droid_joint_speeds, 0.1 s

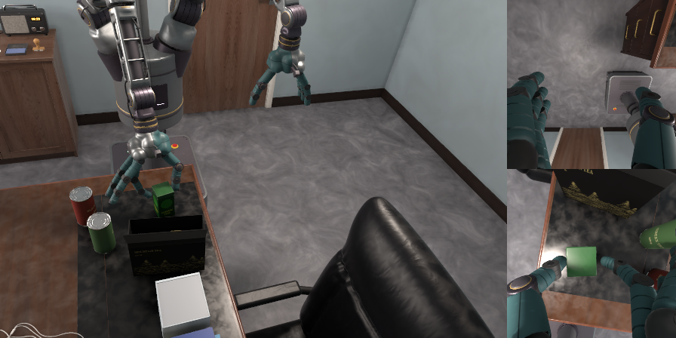R joints -27 54 -26 102 -7 8 96, 801 -63 894, 38 4 -92, 19 -98 4, 78, tips 0 -72 232, 37 164 206, 0 34 234, -37 164 206. L joints 0 18 -29 106 -12 50 70, 558 499 1095, 0 -1 -100, 0 -100 1, 202, tips 0 120 232, 37 -117 235, 0 -117 235, -37 -117 235. Torso joints 143. Camera 1884 -137 1975, -69 29 -66, 30 95 10

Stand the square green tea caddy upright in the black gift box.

[0.00, 0.00, 0.00, 0.00, 0.00, 0.00, 0.00, 0.62, 0.000, 0.039, 0.002, 0.000, 0.000, 0.000, 0.000, -0.023, 0.006, 0.000, 0.000, 0.000, 0.00, 0.00, 0.00, 0.00, 0.00, 0.00, 0.00, 0.00, 0.000, 0.000, 0.000, 0.000, 0.000, 0.000, 0.000, 0.000, 0.000, 0.000, 0.000, 0.000, 0.000]
